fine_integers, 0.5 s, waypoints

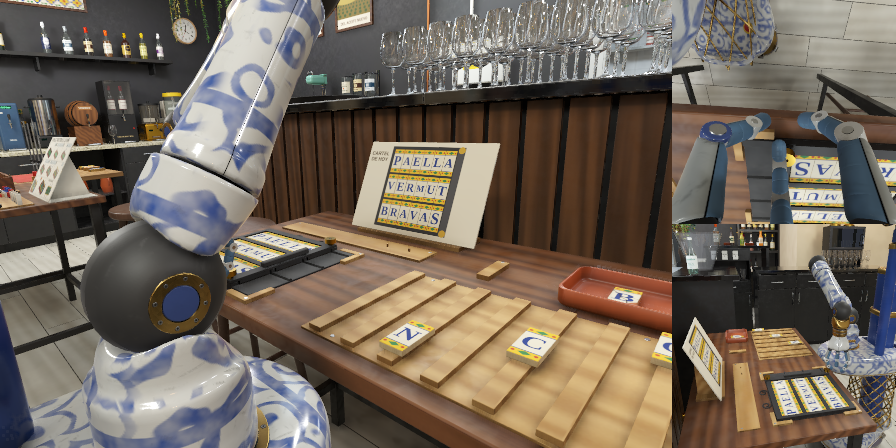R 256 307 27, 1 0 -100, 44 90 1, 34, tips 0 -26 147, 23 13 147, -22 6 145. Base. Camera -63 -344 291, 68 69 -25, 70 -71 -4
25565,30692,2691,7048,30524,92,3425,0,-2580,14670,2312,1325,14688,-2225,552,14519,0,0,0

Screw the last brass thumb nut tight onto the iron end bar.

28220,32165,2569,7004,30572,106,3777,0,-2574,14670,2329,1325,14683,-2293,1732,14715,-12,16,7
